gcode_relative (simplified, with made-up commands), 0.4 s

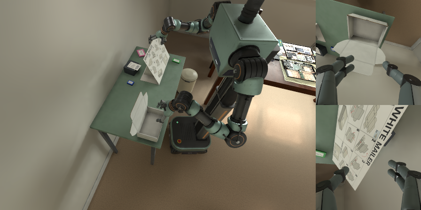R 434 -425 1129, 36 -35 -87, 93 19 31, 91, tips 0 -54 146, 12 54 147, -12 53 147. L 427 250 1138, 42 -21 -88, 15 97 -16, 66, tips 0 42 146, 12 -41 147, -12 -41 146. Base. Camera 481 678 1906, -5 -53 -84, -100 2 5

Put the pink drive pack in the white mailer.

T1 G91 G1 X0.3 Y-0.4 Z-0.3 A0.0 B0.0 C0.0 S91.1
T2 G91 G1 X0.1 Y-0.4 Z0.3 A0.0 B0.0 C0.0 S66.4
M100 (base) 40.3 -108.7 6.0
